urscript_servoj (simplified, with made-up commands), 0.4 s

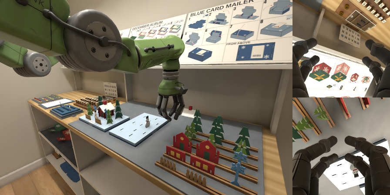R joints 1 -4 58 43 141 118 -13, 535 -200 124, 0 2 -100, -89 46 0, 12, tips 19 -14 147, 18 14 146, -18 14 147, -18 -14 147. L joints 23 12 29 95 39 -118 -39, 609 424 345, 59 25 -77, -52 84 -12, 85, tips 18 50 147, 18 -51 146, -18 -51 146, -18 51 146. Torso joints 830. Base. Camera 85 -446 348, 75 61 -27, 62 -78 -5
right: servoj([0.0161, -0.0749, 1.0152, 0.7419, 2.4620, 2.0644, -0.2340])
right: rq_move(230)
right: set_thumb([0.019, -0.014, 0.147])
right: set_index([0.018, 0.014, 0.146])
right: set_middle([-0.018, 0.014, 0.147])
right: set_ring([-0.018, -0.014, 0.147])
left: servoj([0.4036, 0.2108, 0.5006, 1.6518, 0.6870, -2.0527, -0.6890])
left: rq_move(83)
left: set_thumb([0.018, 0.050, 0.147])
left: set_index([0.018, -0.051, 0.146])
left: set_middle([-0.018, -0.051, 0.146])
left: set_ring([-0.018, 0.051, 0.146])
set_torso([0.830])
set_base([0.000, 0.000, 0.0000])

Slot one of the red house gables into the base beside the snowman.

right: servoj([0.0983, -0.1185, 1.0806, 0.7109, 2.4561, 2.0615, -0.6238])
right: rq_move(231)
right: set_index([0.018, 0.015, 0.146])
left: rq_move(84)
